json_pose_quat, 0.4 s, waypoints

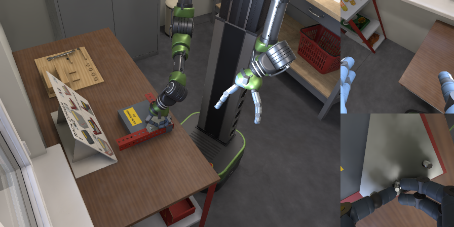R 517 -10 64, 0 0 -100, -69 72 0, 2, tips 0 -10 130, 12 12 132, -12 8 131. L 512 338 412, 62 16 -77, 12 -99 -11, 126, tips 0 75 145, 12 -74 147, -12 -74 147. Base. Camera 1267 600 1229, -54 -39 -74, -63 78 4
{"right": {"position": [0.517, -0.010, 0.064], "rotation": [0.001, -0.373, 0.928, 0.001], "gripper": 0.002, "thumb": [0.000, -0.010, 0.130], "index": [0.012, 0.012, 0.132], "middle": [-0.012, 0.008, 0.131]}, "left": {"position": [0.512, 0.338, 0.412], "rotation": [0.071, -0.939, -0.040, -0.334], "gripper": 0.126, "thumb": [0.000, 0.075, 0.145], "index": [0.012, -0.074, 0.147], "middle": [-0.012, -0.074, 0.147]}, "base": [0.000, 0.000, 0.000]}

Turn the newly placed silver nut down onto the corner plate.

{"right": {"position": [0.519, -0.014, 0.063], "rotation": [0.002, -0.052, 0.999, 0.001], "gripper": 0.000, "thumb": [0.000, -0.002, 0.125], "index": [0.012, 0.004, 0.128], "middle": [-0.012, 0.003, 0.128]}, "base": [0.000, 0.000, 0.001]}
